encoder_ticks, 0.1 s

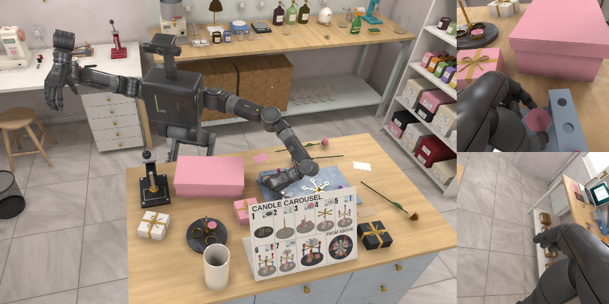R joints 132 38 -71 72 -95 109 -146, 481 -247 454, 0 0 -100, 100 0 0, 96, tips 15 -12 123, 21 106 124, 4 106 125, -13 107 122, -28 104 102. L joints 101 72 -119 39 150 -104 -73, 351 565 43, -41 -36 -84, -65 76 0, 21, tips 15 -21 124, 16 -70 125, 6 -44 68, -9 -40 61, -21 -40 55. Torso joints 271. Base. Camera 1431 575 1186, -73 -14 -67, -21 98 2
3546,2477,1241,2873,964,3289,388,96,15,-12,123,21,106,124,4,106,125,-13,107,122,-28,104,102,3193,2872,698,2491,3749,863,1214,21,15,-21,124,16,-70,125,6,-44,68,-9,-40,61,-21,-40,55,271,0,0,2048

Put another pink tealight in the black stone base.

3545,2477,1241,2873,965,3289,388,96,15,-12,123,21,106,124,4,106,125,-13,107,122,-28,104,102,3169,2808,709,2359,3763,793,1187,6,16,-28,123,16,-64,125,6,-44,66,-10,-40,59,-21,-41,54,271,0,0,2048
